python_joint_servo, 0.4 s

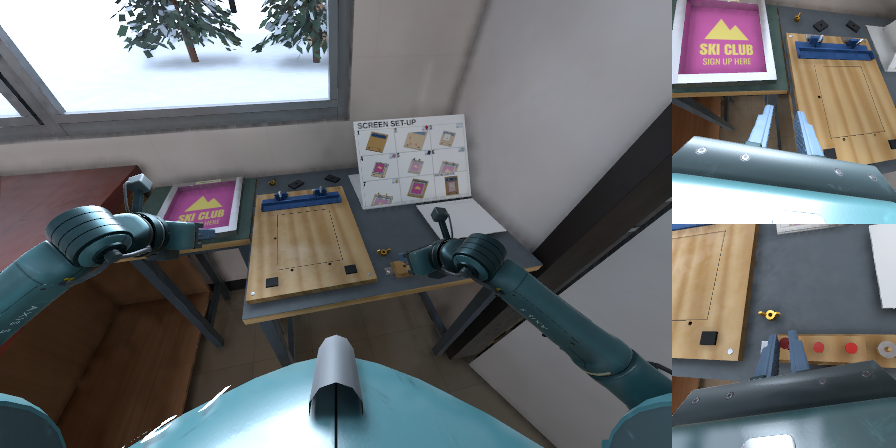R joints 19 44 -32 123 -147 69 24, 476 -181 57, 61 26 -75, 40 -92 0, 14. L joints 10 60 -10 133 -139 74 38, 462 298 152, 72 -7 -70, -9 -100 1, 31. Torso joints 373. Base. Head 0 43. Camera 112 0 506, 73 0 -68, 0 -100 0
right.servo_j([0.324, 0.770, -0.562, 2.140, -2.564, 1.202, 0.419])
right.gripper.move(0.014)
left.servo_j([0.183, 1.051, -0.174, 2.319, -2.429, 1.292, 0.666])
left.gripper.move(0.031)
torso.move(0.373)
base.move(0.000, 0.000, 0.000)
head.move(0.000, 0.750)

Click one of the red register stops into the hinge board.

right.servo_j([0.510, 0.536, -0.698, 2.061, -2.658, 1.361, 0.450])
right.gripper.move(0.000)
